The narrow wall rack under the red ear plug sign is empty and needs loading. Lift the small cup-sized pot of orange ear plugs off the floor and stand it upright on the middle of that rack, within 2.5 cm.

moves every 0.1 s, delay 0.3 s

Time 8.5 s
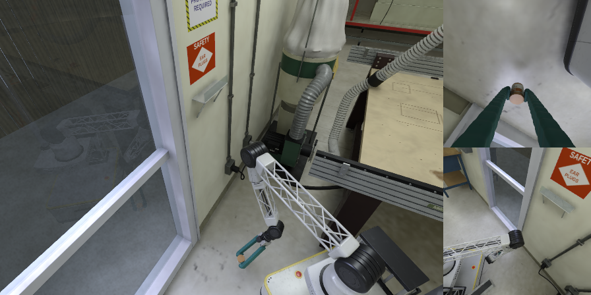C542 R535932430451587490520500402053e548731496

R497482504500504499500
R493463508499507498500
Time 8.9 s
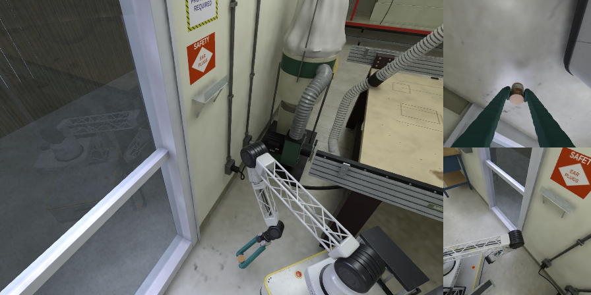C542 R535932430451587490519500402053e548731496

R484454518500510497500
R483454520500511498500
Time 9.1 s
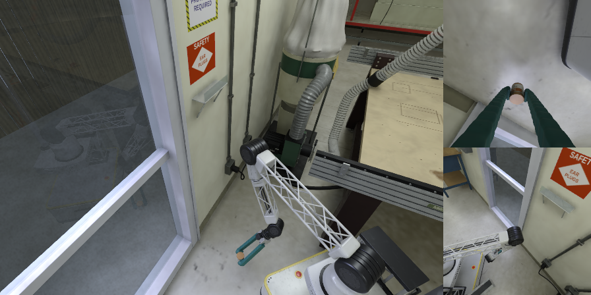C542 R533920433453588494511499401053e546714489

R483454521501511498500
R482452522502511498500
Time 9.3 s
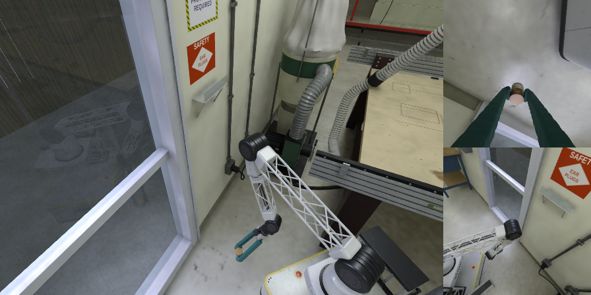C542 R530913436454589496506499400053e544706485

R482451523503513499500
R483450524503513500500
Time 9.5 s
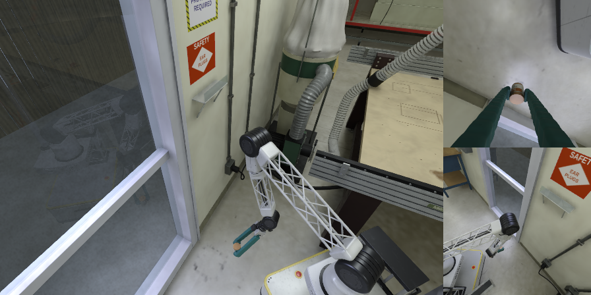C542 R527903440455589500498499400053e544692477

R484448524503514501500
R485446524502514501500
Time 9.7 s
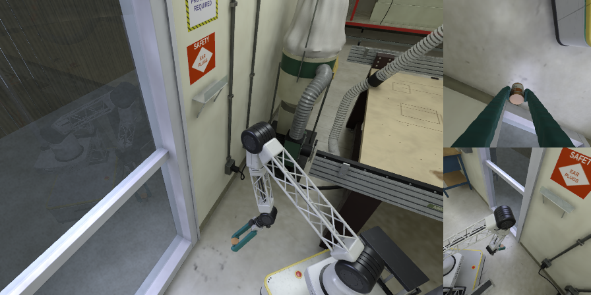C542 R523893445457590504489500401053e545677468

R488444523502513501500
R490443521502513502500
